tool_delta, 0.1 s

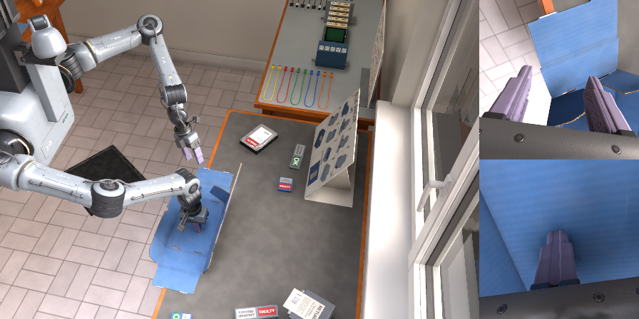R -157 1544 1036, 8 100 3, -97 8 23, 0. L -182 1453 1311, 26 93 -25, 72 -36 -59, 60. Base. Camera 2310, 0 74 67, 100 0 0

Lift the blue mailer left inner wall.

R499505507499499500500 L507478499493518524499 B500500500
